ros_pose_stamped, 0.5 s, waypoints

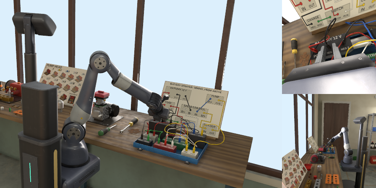R 449 -324 119, 72 0 -70, -1 -100 -1, 25. Base. Camera -975 -823 674, 88 40 -26, 43 -90 7
pose: {position: {x: 0.4495, y: -0.3237, z: 0.1190}, orientation: {x: -0.921, y: 0.006, z: -0.388, w: 0.001}}
gripper: {position: 0.0245}
base: {forward: 0.0000, left: 0.0000, turn_left: 0.000}

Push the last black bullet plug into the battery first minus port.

pose: {position: {x: 0.4205, y: -0.3225, z: 0.1666}, orientation: {x: -0.966, y: 0.002, z: -0.259, w: 0.004}}
base: {forward: 0.0001, left: 0.0002, turn_left: 0.000}
